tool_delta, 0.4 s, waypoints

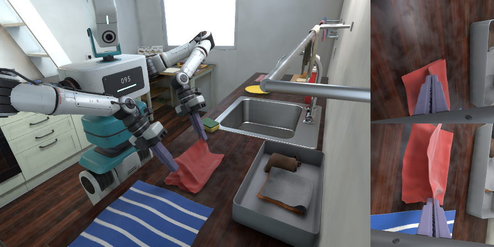R -67 454 595, 53 84 -8, 73 -51 -45, 2. L 48 456 787, 33 85 -40, 74 -50 -45, 2. Base. Camera 1444, -3 44 90, 100 6 0

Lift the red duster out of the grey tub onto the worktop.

R499491504501499500498 L500491503500500500498 B500500500
